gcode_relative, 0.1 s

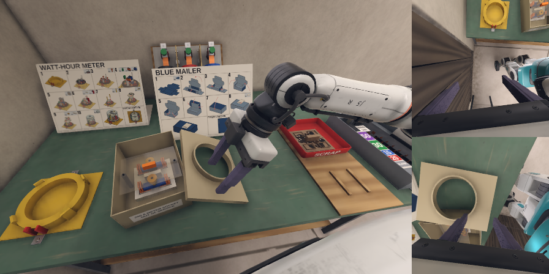R 344 -133 142, 7 41 -91, -99 14 -1, 76. L 139 506 413, 0 0 -100, 0 -100 0, 128. Base. Head -20 44. Camera 147 -28 492, 68 -25 -69, -34 -94 0

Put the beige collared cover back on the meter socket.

T1 G91 G1 X-3.0 Y-7.0 Z-11.3 A1.4 B-0.1 C-0.4 S75.6
